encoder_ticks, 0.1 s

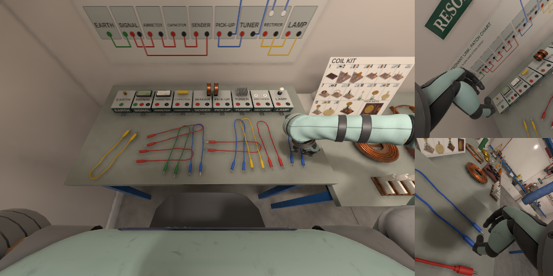R joints 64 76 -89 123 105 -122 -149, 336 -375 59, 0 0 -100, -21 -98 0, 12, tips 14 22 91, 14 56 92, 5 37 62. L joints 106 87 -60 101 128 -109 76, 471 302 488, 0 0 -100, -100 0 0, 11, tips 14 -22 91, 14 -56 92, 5 -37 62. Torso joints 286. Base. Head 0 55. Camera 105 0 578, 50 0 -86, 0 -100 0
2779,2917,1036,3450,3239,658,353,12,14,22,91,14,56,92,5,37,62,3257,3039,1361,3201,3506,810,2912,11,14,-22,91,14,-56,92,5,-37,62,286,0,0,2048,2048,2675

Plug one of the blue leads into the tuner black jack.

2736,2884,1033,3415,3179,689,338,11,14,22,91,14,56,91,5,37,62,3257,3039,1361,3201,3506,810,2912,12,15,-22,91,14,-57,91,6,-37,62,286,0,0,2048,2048,2674
